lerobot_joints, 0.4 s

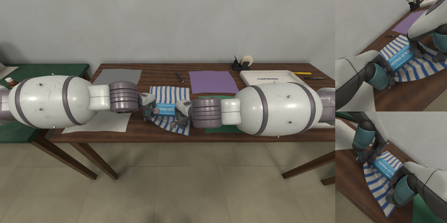R joints 112 48 -101 134 -149 74 -95, 603 -63 830, 9 2 -100, 97 21 9, 27, tips 21 34 153, 30 82 155, 6 81 154. L joints 108 51 -91 130 40 -75 74, 624 88 843, 1 1 -100, -98 21 -1, 0, tips 22 -52 151, 31 -70 153, 6 -67 152. Torso joints 375. Base. Head 0 49. Camera 230 0 1323, 66 0 -75, 0 -100 0
{"right_j1.pos": 111.9, "right_j2.pos": 48.3, "right_j3.pos": -100.6, "right_j4.pos": 133.7, "right_j5.pos": -149.4, "right_j6.pos": 73.9, "right_j7.pos": -95.4, "right_grip.pos": 23, "right_thumb_x.pos": 21.5, "right_thumb_y.pos": 33.9, "right_thumb_z.pos": 153.1, "right_index_x.pos": 29.8, "right_index_y.pos": 81.7, "right_index_z.pos": 154.7, "right_middle_x.pos": 5.6, "right_middle_y.pos": 81.3, "right_middle_z.pos": 154.4, "left_j1.pos": 107.9, "left_j2.pos": 50.7, "left_j3.pos": -91.3, "left_j4.pos": 130.2, "left_j5.pos": 39.8, "left_j6.pos": -74.6, "left_j7.pos": 74.2, "left_grip.pos": 0, "left_thumb_x.pos": 22.2, "left_thumb_y.pos": -51.8, "left_thumb_z.pos": 150.8, "left_index_x.pos": 31.0, "left_index_y.pos": -70.2, "left_index_z.pos": 153.4, "left_middle_x.pos": 6.2, "left_middle_y.pos": -67.0, "left_middle_z.pos": 151.9, "t1.pos": 375.5, "forward.pos": 0.0, "left.pos": 0.0, "turn_left.pos": 0.0, "pan.pos": 0.1, "tilt.pos": 48.6}

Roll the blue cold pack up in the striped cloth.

{"right_j1.pos": 112.5, "right_j2.pos": 48.8, "right_j3.pos": -100.2, "right_j4.pos": 133.7, "right_j5.pos": -145.8, "right_j6.pos": 73.4, "right_j7.pos": -96.5, "right_grip.pos": 26, "right_thumb_x.pos": 21.6, "right_thumb_y.pos": 33.8, "right_thumb_z.pos": 153.1, "right_index_x.pos": 29.8, "right_index_y.pos": 82.9, "right_index_z.pos": 154.8, "right_middle_x.pos": 6.6, "right_middle_y.pos": 84.9, "right_middle_z.pos": 156.8, "left_j1.pos": 107.9, "left_j2.pos": 50.7, "left_j3.pos": -91.3, "left_j4.pos": 130.2, "left_j5.pos": 39.9, "left_j6.pos": -74.6, "left_j7.pos": 74.1, "left_grip.pos": 0, "left_thumb_x.pos": 25.0, "left_thumb_y.pos": -72.4, "left_thumb_z.pos": 141.6, "left_index_x.pos": 29.1, "left_index_y.pos": -55.2, "left_index_z.pos": 147.0, "left_middle_x.pos": 6.7, "left_middle_y.pos": -63.5, "left_middle_z.pos": 150.6, "t1.pos": 375.2, "forward.pos": 0.0, "left.pos": -0.2, "turn_left.pos": 0.0, "pan.pos": 0.2, "tilt.pos": 48.6}
